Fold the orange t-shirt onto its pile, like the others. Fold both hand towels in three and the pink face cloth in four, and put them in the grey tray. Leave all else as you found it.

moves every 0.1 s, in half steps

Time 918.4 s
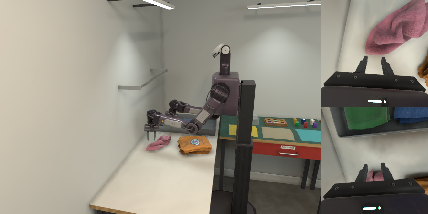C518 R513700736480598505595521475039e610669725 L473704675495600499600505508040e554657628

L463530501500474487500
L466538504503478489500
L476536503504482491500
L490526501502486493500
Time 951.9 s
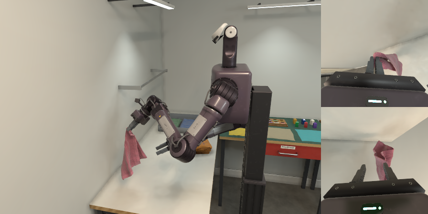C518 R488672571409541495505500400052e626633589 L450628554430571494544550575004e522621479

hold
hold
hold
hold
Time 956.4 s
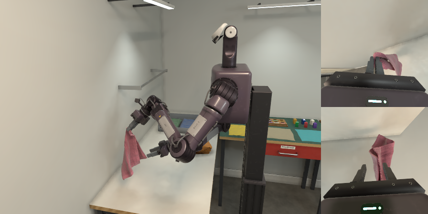C518 R477668558411540522476500403049e594639594 L450628553430571494544550575004e522621479

hold
hold
hold
hold
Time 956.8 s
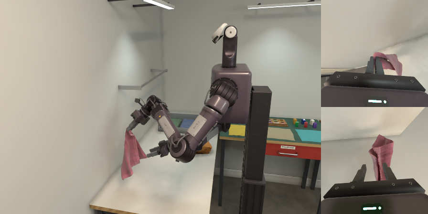C518 R477668558411540522476500403049e594639594 L450628553430571494544550575004e522621479

hold
hold
hold
hold
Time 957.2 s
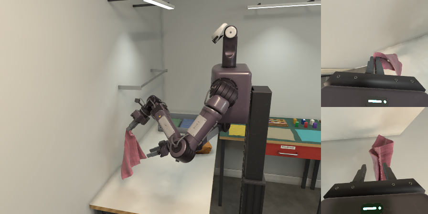C518 R477668558411540522476500403049e594639594 L450628553430571494544550575004e522621479

hold
hold
hold
hold
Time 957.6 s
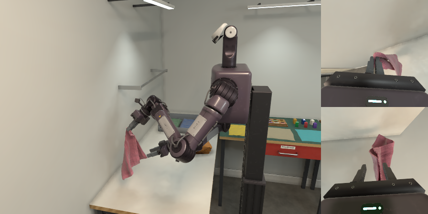C518 R477668558411540522476500403049e594639594 L450628553430571494544550575004e522621479

hold
hold
hold
hold
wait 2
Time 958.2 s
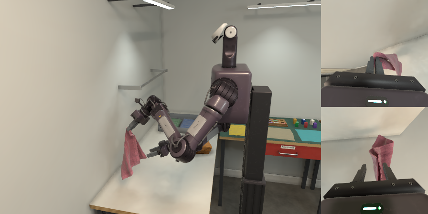C518 R477668558411540522476500403049e594639594 L450628553430571494544550575004e522621479

Re481500515
Re469502525
R499500502e473500522
R496502501e482498509
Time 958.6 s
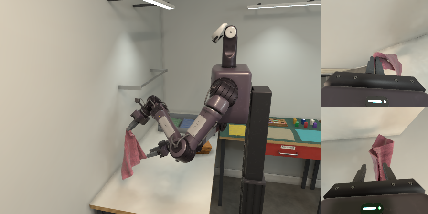C518 R477668558411540522476500403049e589640598 L450628553430571494544550575004e522621479

R493504504
R486506504
R483508505
R481508505
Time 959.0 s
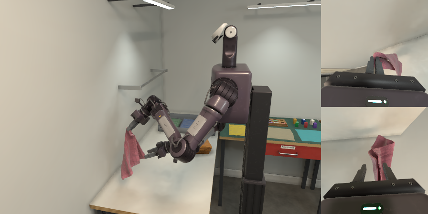C518 R473670559411540522476500403049e587639598 L450628553430571494544550575004e522621479

R481508505
R481508505498500499500
R483508505
R486504504500500500500e480498503
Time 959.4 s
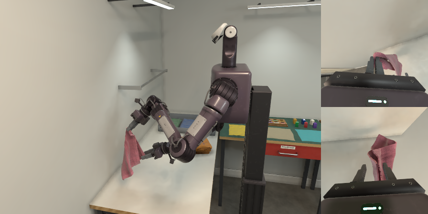C518 R469672560411541522476500403049e584639597 L450628553430571494544550575004e522621479

R492502502e481498507
Re489498505
hold
hold
R504498501500500500489
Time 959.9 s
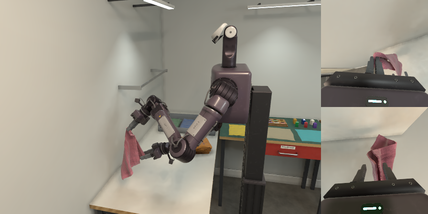C518 R468673560411541522476500403049e582638598 L450628553430571494544550575004e522621479

hold
R502498501
hold
hold
hold
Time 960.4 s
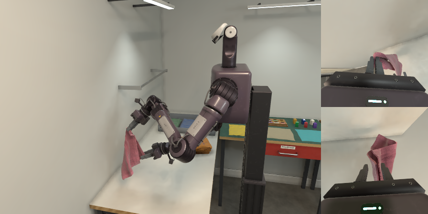C518 R468673560411541522476500403038e582638598 L450628553430571494544550575004e522621479

R502498501500500500488
hold
hold
hold
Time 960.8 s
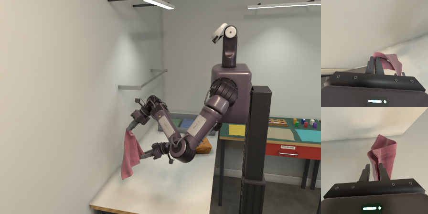C518 R468673560411541522476500403026e582638598 L450628553430571494544550575004e522621479

R502498501500500500488
hold
hold
hold
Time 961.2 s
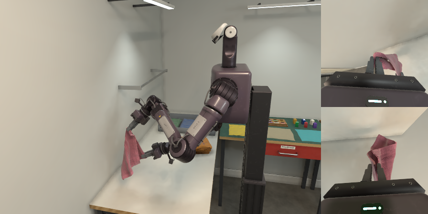C518 R468673560412541522476500403014e582638598 L450628553430571494544550575004e522621479

R502500501499500502486
hold
R505498503500500500500
hold
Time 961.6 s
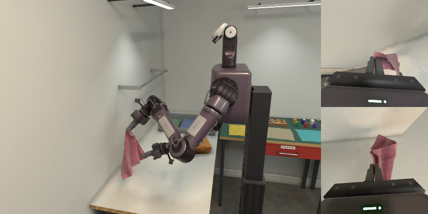C518 R468673560411541522476500403003e582638598 L450628553430571494544550575004e522621479

R502498501
hold
hold
hold
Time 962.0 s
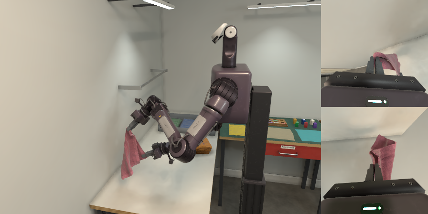C518 R468673560411541522476500403003e582638598 L450628553430571494544550575004e522621479

hold
hold
hold
hold
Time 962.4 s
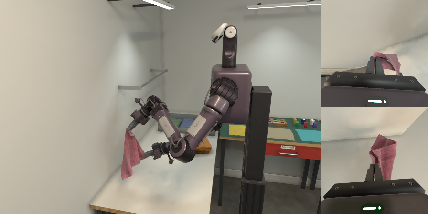C518 R468673560411541522476500403003e582638598 L450628553430571494544550575004e522621479

hold
hold
hold
hold
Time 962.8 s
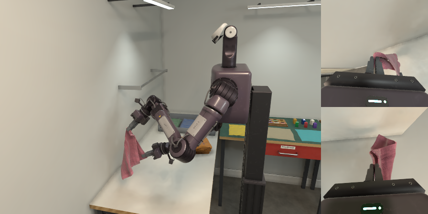C518 R468673560411541522476500403003e582638598 L450628553430571494544550575004e522621479

R505498509504498499500 L502498501498502501500
R507496517509494495500 L504500501496506501500
R509494525513490494500 L505502503494510502500
R508492531517488493500 L505502503492512502500
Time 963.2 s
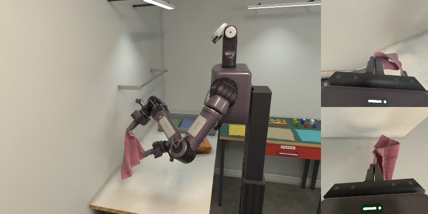C518 R469672564412542520481508402003e583639602 L450629553429570495548553570004e523622479

R509490535518488491500 L505504503492514500500
R509490533518488491500 L505504503492514500500
R507490533519486493500 L505504503492514500500
R507490533519486493500 L504504501492514500500
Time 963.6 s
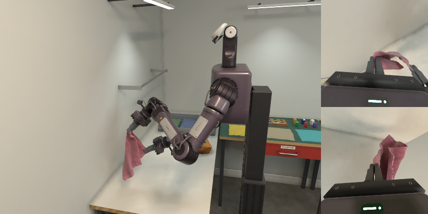C518 R470670571413545518492523403003e584639611 L451630554429570498555557561004e525623478

R506488531518488491500 L507504502492514500500
R506486531518488491500 L507504502490514503500
R506488531518486491500 L504504501490514503500
R506488530519486493500 L504504501492514500500
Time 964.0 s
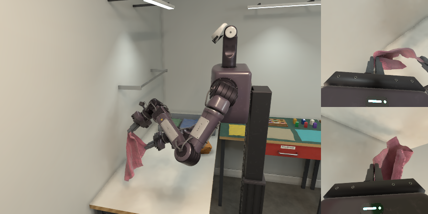C518 R471668578414549516504537407003e585638620 L451631554428569501560561551004e527624476

R506486530519488493500 L505504503492514500500
R506486530518488491500e491488537 L505504503490514501500
R506486530518488491500 L504506501490514501500
R503486528520486490500 L504506501492514500500
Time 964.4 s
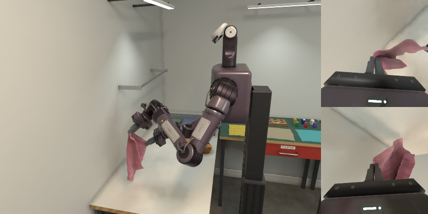C518 R472665584416552515516549414003e584636629 L452633554428570504565565540004e529625476

R503486526518486491500 L506506500492514502500
R505484526519488493500 L507506502490514503500
R505484526519488493500 L506506500490514503500
R502482524518486491500 L504506501492514502500
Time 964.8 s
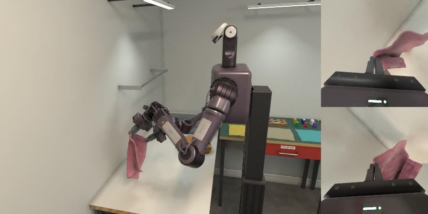C518 R472662590418556514527559424003e584633636 L453634554428569507568568528004e531626474

R502482524518486491500 L504506501492514502500
R502482524519488493500 L504504501492512502500
R502480524519488493500 L506506500490512503500
R502480524518486491500 L506508500490514503500
